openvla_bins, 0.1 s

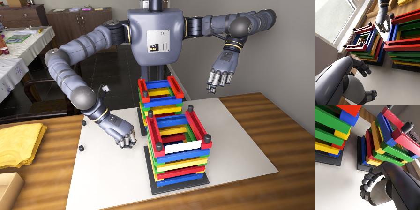R -119 139 646, 0 79 61, 97 15 -20, 13, tips 15 31 125, 24 59 125, 6 59 125, -10 40 66, -21 39 59. L 220 -70 677, 0 79 61, 57 -50 65, 41, tips 15 -19 124, 24 -74 125, 6 -75 125, -10 -41 66, -21 -39 59. Base. Camera 564, 0 -79 -61

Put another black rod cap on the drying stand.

130 112 117 128 128 128 0 128 130 127 128 126 128 128 127 128 128 128 127 128 128 127 128 128 128 128 128 128 110 128 128 128 128 128 128 128 128 128 128 128 128 128 128 128 128 128 128
